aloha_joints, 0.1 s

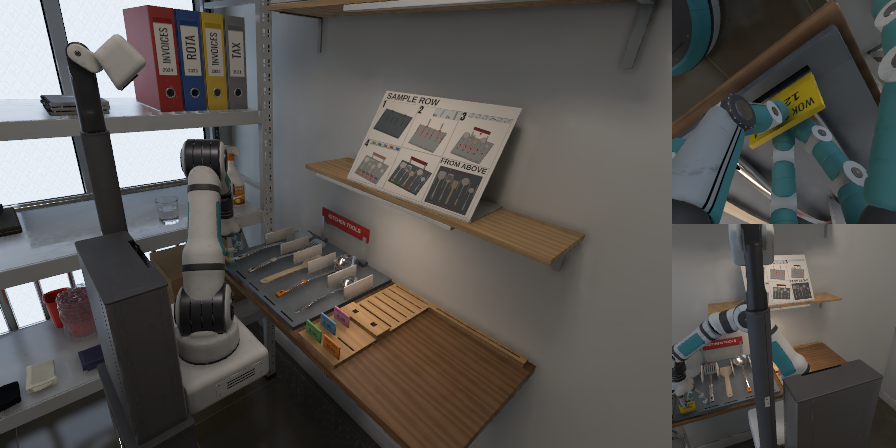R joints -59 26 99 -1 54 61, 345 471 52, 3 1 -100, 100 -1 3, 2, tips 0 -8 146, 89 -29 145, 6 7 146, -6 8 148, -89 -29 145. Torso joints 609. Base. Camera -200 -707 748, 62 67 -41, 75 -66 6
[-1.036, 0.446, 1.730, -0.026, 0.942, 1.057, 0.01, 0.000, -0.008, 0.146, 0.089, -0.029, 0.145, 0.006, 0.007, 0.146, -0.006, 0.008, 0.148, -0.089, -0.029, 0.145, 0.609, 0.000, 0.000, 0.000]

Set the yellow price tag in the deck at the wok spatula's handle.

[-1.046, 0.438, 1.759, -0.040, 0.901, 1.076, 0.00, 0.000, 0.004, 0.138, 0.089, -0.029, 0.145, -0.002, -0.004, 0.138, 0.001, 0.000, 0.143, -0.089, -0.029, 0.145, 0.609, 0.000, 0.000, 0.000]
